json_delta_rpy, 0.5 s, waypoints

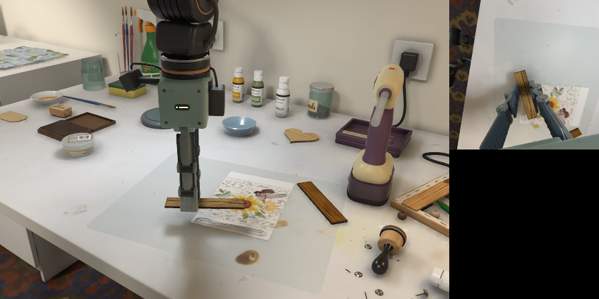R 572 97 53, 0 1 -100, 84 55 1, 24. Camera 174 -247 374, 74 52 -43, 58 -82 0

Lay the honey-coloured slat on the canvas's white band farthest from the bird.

{"arm": {"position": {"x": 15.3, "y": -33.3, "z": -17.2}, "rotation": {"roll": -0.2, "pitch": 0.3, "yaw": -16.7}, "grip": 0.13}}
